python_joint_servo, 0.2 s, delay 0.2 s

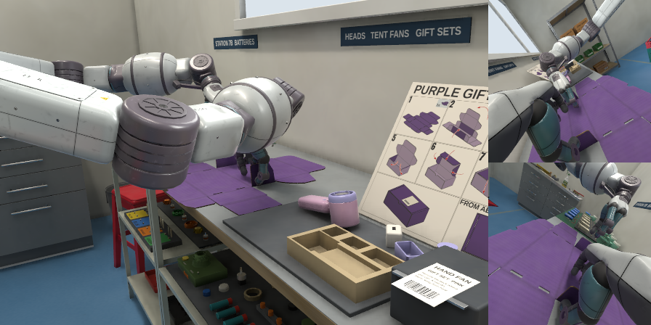R joints 96 33 -68 74 103 -68 -59, 825 -75 19, 1 7 -100, 1 100 7, 39, tips 22 17 143, 22 98 145, 8 55 93. L joints 102 38 -71 72 121 -68 -68, 836 109 101, 0 -26 -97, 0 97 -26, 39, tips 23 -17 144, 22 -98 145, 8 -54 93. Torso joints 392. Base. Camera 283 -1086 368, 44 86 -26, 88 -47 -6
right.servo_j([1.679, 0.572, -1.187, 1.283, 1.789, -1.187, -1.037])
right.gripper.move(0.039)
right.move_thumb(0.022, 0.017, 0.143)
right.move_index(0.022, 0.098, 0.145)
right.move_middle(0.008, 0.055, 0.093)
left.servo_j([1.783, 0.659, -1.241, 1.251, 2.112, -1.180, -1.185])
left.gripper.move(0.039)
left.move_thumb(0.023, -0.017, 0.144)
left.move_index(0.022, -0.098, 0.145)
left.move_middle(0.008, -0.054, 0.093)
torso.move(0.392)
base.move(0.000, 0.000, 0.000)

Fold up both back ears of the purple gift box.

right.servo_j([1.711, 0.630, -1.145, 1.324, 1.847, -1.241, -1.033])
right.gripper.move(0.038)
right.move_thumb(0.022, 0.018, 0.144)
right.move_index(0.023, 0.098, 0.144)
left.servo_j([1.783, 0.667, -1.243, 1.264, 2.106, -1.176, -1.180])
left.move_thumb(0.023, -0.017, 0.143)
left.move_index(0.022, -0.099, 0.145)
left.move_middle(0.008, -0.054, 0.094)
